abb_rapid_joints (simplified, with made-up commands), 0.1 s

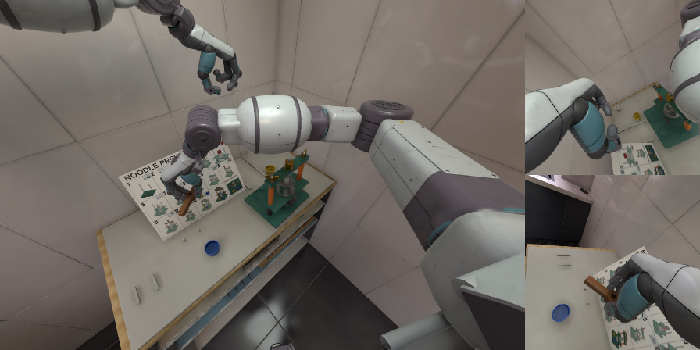R joints 90 30 -86 115 75 -62 12, 529 113 1082, -1 -10 -100, 28 95 -10, 21, tips 22 39 153, 33 81 154, 9 79 154. L joints 130 29 -111 93 117 -47 -2, 702 -50 1325, 0 1 -100, -52 86 1, 11, tips 24 -36 133, 26 -81 135, 9 -55 93. Torso joints 557. Base. Head -15 46. Camera 121 -21 1539, 67 -18 -72, -26 -97 0
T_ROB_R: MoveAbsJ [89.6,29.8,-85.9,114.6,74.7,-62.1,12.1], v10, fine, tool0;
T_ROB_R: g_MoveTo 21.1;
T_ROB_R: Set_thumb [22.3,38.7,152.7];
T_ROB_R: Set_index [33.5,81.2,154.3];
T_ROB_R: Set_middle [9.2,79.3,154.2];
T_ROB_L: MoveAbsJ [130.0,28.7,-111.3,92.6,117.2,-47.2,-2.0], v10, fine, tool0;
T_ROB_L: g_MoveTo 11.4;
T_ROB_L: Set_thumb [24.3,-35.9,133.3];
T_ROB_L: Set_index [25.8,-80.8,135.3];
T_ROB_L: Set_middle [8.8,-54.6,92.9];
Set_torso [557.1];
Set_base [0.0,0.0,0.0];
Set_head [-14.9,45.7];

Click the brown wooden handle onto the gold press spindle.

T_ROB_R: MoveAbsJ [90.5,36.7,-84.9,118.0,74.7,-62.3,16.1], v400, fine, tool0;
T_ROB_R: g_MoveTo 6.6;
T_ROB_R: Set_thumb [21.3,61.7,144.7];
T_ROB_R: Set_index [32.5,70.2,151.3];
T_ROB_R: Set_middle [8.5,65.4,148.1];
T_ROB_L: MoveAbsJ [130.0,28.7,-111.4,92.6,117.2,-47.3,-2.0], v10, fine, tool0;
T_ROB_L: g_MoveTo 11.2;
T_ROB_L: Set_thumb [24.0,-36.3,133.6];
T_ROB_L: Set_index [25.5,-80.9,135.4];
T_ROB_L: Set_middle [8.8,-54.5,92.4];
Set_base [0.0,0.1,0.0];
